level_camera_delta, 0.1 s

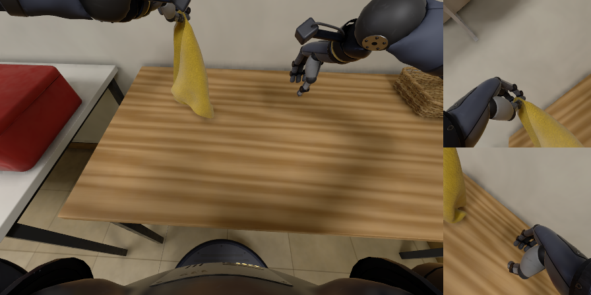R 201 290 407, -6 100 7, -5 -7 100, 36, tips 15 21 124, 21 72 125, 4 72 125, -12 72 121, -28 75 110. L -102 175 499, 13 82 55, -20 57 -80, 0, tips 19 -52 119, 30 -59 126, 4 -54 123, -13 -52 122, -27 -55 109. Base. Head 0 55. Camera 493, 0 82 57, 100 0 0

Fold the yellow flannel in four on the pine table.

R500500500500500500501t500500500l500500500 L501495493500499500500t502476484i489523491m501505497r500500500l500501500 B500500500 E500499
